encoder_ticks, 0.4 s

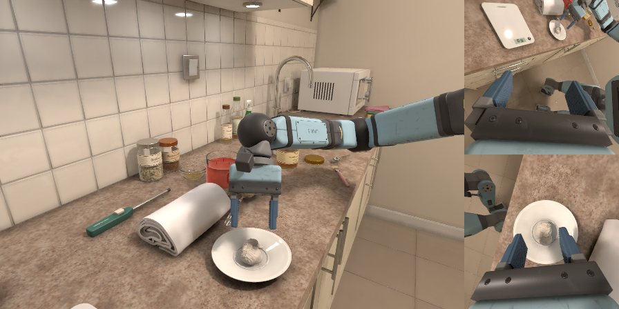R joints 13 64 -12 113 -90 79 -46, 496 -413 79, 16 51 -85, 96 -29 0, 58. L joints 62 27 -45 92 -78 80 -16, 630 80 257, -9 -81 -58, -92 -15 36, 94. Torso joints 326. Camera 628 0 372, -20 -92 -35, -98 21 0
2191,2777,1915,3339,1027,2949,1520,58,2759,2360,1540,3091,1158,2958,1864,94,326

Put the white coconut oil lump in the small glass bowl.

2197,2765,1901,3337,1013,2946,1524,58,2759,2359,1540,3090,1158,2958,1863,94,326
